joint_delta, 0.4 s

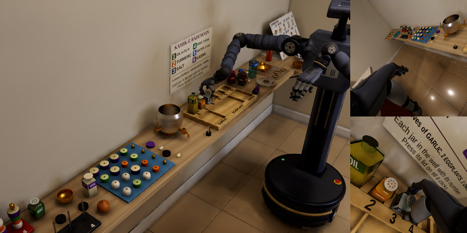R joints 5 84 -22 105 -135 94 -71, 375 -590 77, -12 -2 -99, 0 -100 2, 44, tips 14 17 124, 23 76 125, 6 76 125, -10 43 56, -22 41 51. L joints 86 18 -54 99 60 -102 45, 545 15 367, 0 0 -100, -93 37 0, 96, tips 15 12 123, 21 -106 124, 4 -106 125, -13 -107 122, -28 -104 102. Torso joints 674. Base. Camera 2109 464 1192, -68 -51 -53, -61 80 1

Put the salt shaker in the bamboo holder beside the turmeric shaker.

R500500500500500501500501t500499500i500501500m500501500r500499500l500500500 B500500500
